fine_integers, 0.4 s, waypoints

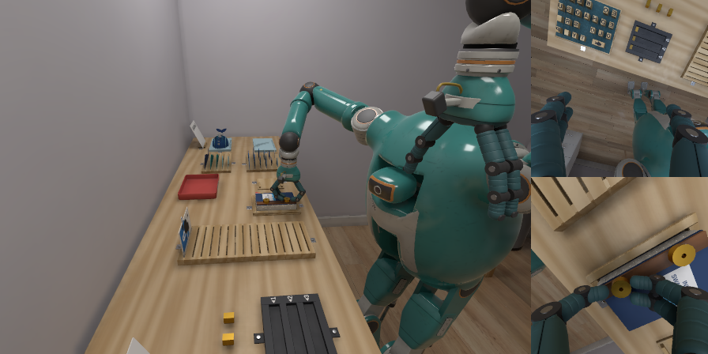R 287 -350 48, -1 0 -100, 73 -68 0, 25, tips 0 -22 130, 12 21 131, -12 20 131. L 328 292 407, 0 0 -100, 0 -100 0, 126, tips 0 75 145, 12 -74 147, -12 -74 147. Base. Camera 707 560 580, -31 -86 -40, -94 34 0
28669,-35023,4792,-28802,-12537,174,2487,0,-2151,12963,1152,2063,13063,-1151,2030,13051,32793,29195,40675,31414,5,8,12610,0,7515,14544,1151,-7406,14654,-1151,-7406,14654,0,0,0

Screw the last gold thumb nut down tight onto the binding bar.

28829,-35113,4608,-20164,-23970,111,1417,0,-1651,12963,1151,1563,13063,-1152,1530,13051,32790,29201,40663,31417,6,0,12610,0,7515,14544,1151,-7406,14654,-1152,-7406,14654,1,-17,0
